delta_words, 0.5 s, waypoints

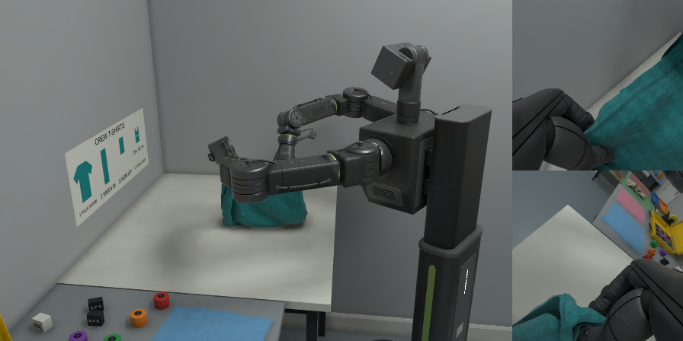R 92 592 1532, 2 100 7, -29 8 -95, 3, tips 13 19 104, 17 34 102, 3 35 103, -11 38 102, -23 40 92. L -91 592 1576, 2 96 29, -8 30 -95, 1, tips 12 -29 105, 17 -43 106, 3 -42 107, -11 -39 102, -24 -40 92. Base. Camera 775, -1 34 94, 100 3 0

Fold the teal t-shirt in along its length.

R left 10 down 53 near 54 tipaway 3 tipright 1 close 3t503529489i498487493m501495497r500500500l500501500 L left 11 down 54 near 54 tipaway 4 cw 2 tipright 1 close 1t505464480i498520490m501513493r500502500l500500500 B500500500
